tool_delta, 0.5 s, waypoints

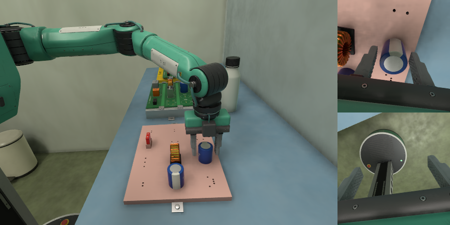R -322 96 178, 0 100 0, -18 0 -98, 110. L 82 345 410, 0 100 0, 100 0 -1, 54. Base. Camera 380, -3 47 88, 100 7 0

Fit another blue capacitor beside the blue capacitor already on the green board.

R500500500500500500500 L500500508500500500500 B500500500
